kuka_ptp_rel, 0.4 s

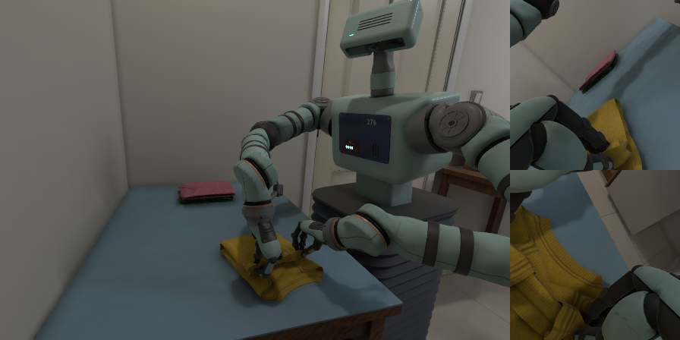R joints 90 4 -73 53 108 -83 -9, 496 128 40, 7 -38 -92, -11 92 -39, 2, tips 12 26 105, 18 41 105, 3 41 105. L joints 27 62 -42 125 93 -38 -21, 373 103 39, 7 -38 -92, -28 88 -38, 1, tips 11 -30 105, 18 -42 105, 6 -45 105. Torso joints 206. Base. Camera 714 542 371, -41 -88 -25, -91 42 4

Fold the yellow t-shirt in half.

R: PTP_REL {A1 -2.04, A2 2.51, A3 1.91, A4 3.15, A5 -0.22, A6 2.78, A7 -1.86}
R: GRIP(57.1)
R: SET_thumb({thumb_x -1.2, thumb_y -35.8, thumb_z 3.8})
R: SET_index({index_x -0.2, index_y 33.8, index_z 1.1})
R: SET_middle({middle_x -0.1, middle_y 25.7, middle_z -0.2})
L: PTP_REL {A1 3.14, A2 0.48, A3 -1.57, A4 1.72, A5 -5.51, A6 -4.55, A7 9.52}
L: GRIP(58.0)
L: SET_thumb({thumb_x -0.4, thumb_y 36.9, thumb_z 3.9})
L: SET_index({index_x -0.5, index_y -32.8, index_z 1.3})
L: SET_middle({middle_x -1.4, middle_y -26.2, middle_z 0.8})
